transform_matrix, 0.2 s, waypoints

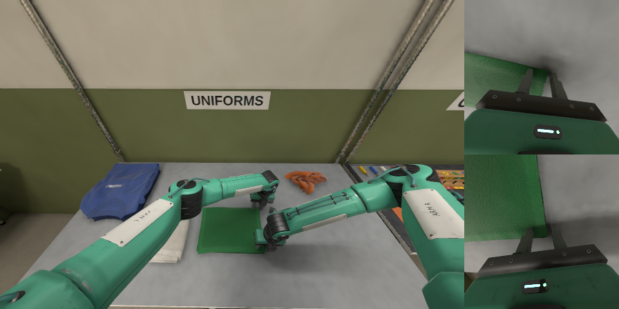R 399 -134 823, 4 14 -99, 2 -99 -14, 38. L 585 -134 822, -4 15 -99, 1 -99 -15, 37. Base. Head 0 40. Camera 141 -2 1560, 76 0 -64, 0 -100 0
right matrix: 0.999 0.017 0.041 0.399 0.012 -0.991 0.136 -0.134 0.043 -0.135 -0.990 0.823; gripper: 0.038
left matrix: 0.999 0.010 -0.042 0.585 0.016 -0.989 0.146 -0.134 -0.041 -0.147 -0.988 0.822; gripper: 0.037
base: 0.000 0.000 0.000
head: 0.001 0.697

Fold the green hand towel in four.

right matrix: 0.999 0.018 0.041 0.399 0.012 -0.991 0.136 -0.134 0.043 -0.136 -0.990 0.821
left matrix: 0.999 0.008 -0.038 0.586 0.013 -0.989 0.146 -0.134 -0.037 -0.146 -0.989 0.821
base: 0.000 0.001 0.000
head: -0.004 0.697
